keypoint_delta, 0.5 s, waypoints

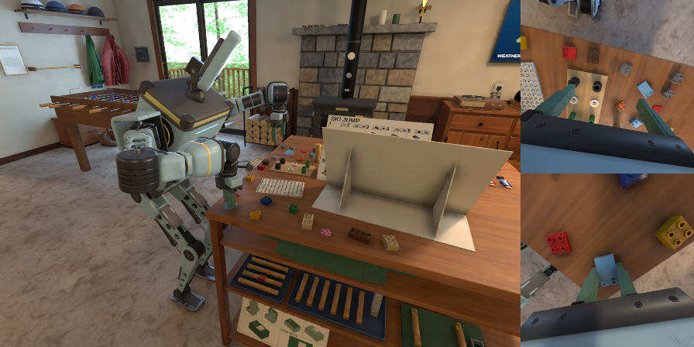R -116 519 837, 0 100 0, 61 0 -79, 31. L 90 394 1274, 0 100 1, 42 -1 91, 110. Base. Camera 540, 0 43 90, 100 0 0

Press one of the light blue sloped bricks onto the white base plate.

R520460520513500469487500531 L500500501499501498499499498 B500500500
